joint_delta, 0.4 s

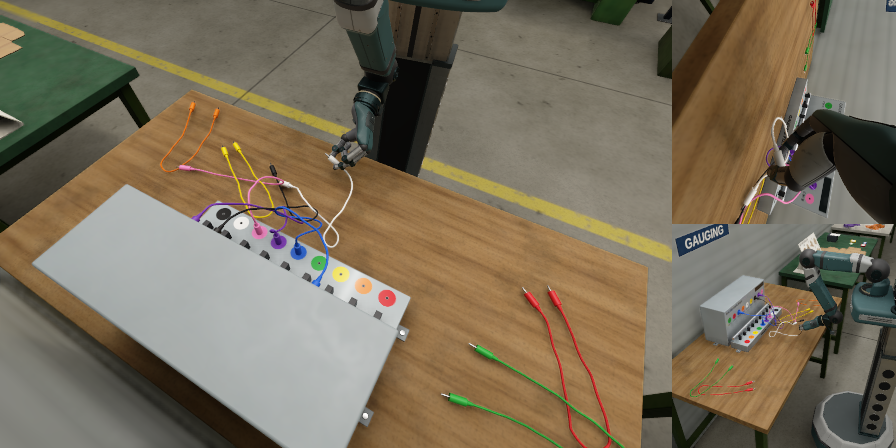R joints 6 82 134 -99 -66, 411 -64 882, 53 -61 -58, 76 65 1, 8, tips 16 30 123, 16 63 124, 6 44 70. Torso joints 829. Camera 929 135 1447, -51 -20 -83, -35 94 -1

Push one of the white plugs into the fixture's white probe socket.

R528513459583630501t500499500i500501500m500500500
